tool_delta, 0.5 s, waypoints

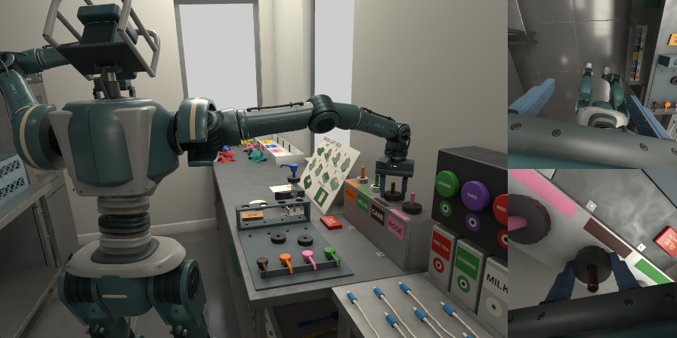R 439 410 1021, 0 100 0, -87 0 49, 51. L -481 108 1158, 0 100 0, 100 0 -8, 110. Base. Camera 595, -1 28 96, 100 5 0

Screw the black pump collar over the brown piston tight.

R500500500500500500513 L500500500 B500500500
